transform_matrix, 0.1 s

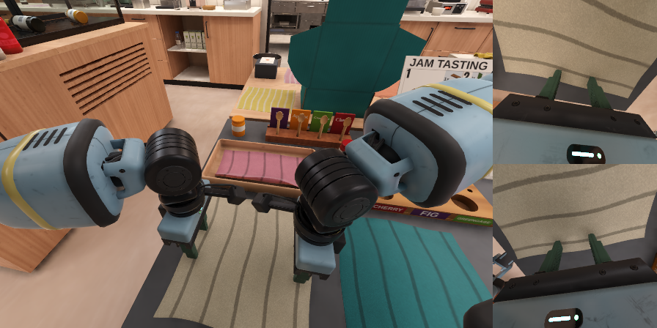R 366 -157 21, 1 1 -100, 91 -42 0, 51. L 456 26 21, -1 0 -100, -91 41 1, 50. Base. Head -14 42. Camera 232 -20 411, 72 -18 -67, -24 -97 0
right matrix: 0.417 0.909 0.008 0.366 0.909 -0.417 0.006 -0.157 0.009 0.005 -1.000 0.021; gripper: 0.051
left matrix: -0.410 -0.912 -0.005 0.456 -0.912 0.410 0.003 0.026 -0.001 0.006 -1.000 0.021; gripper: 0.050
base: 0.000 0.000 0.000
head: -0.246 0.732

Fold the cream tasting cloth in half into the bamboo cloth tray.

right matrix: 0.418 0.909 0.008 0.366 0.909 -0.418 0.007 -0.158 0.010 0.005 -1.000 0.015
left matrix: -0.409 -0.912 -0.004 0.456 -0.912 0.409 0.003 0.026 -0.001 0.005 -1.000 0.015
head: -0.244 0.733
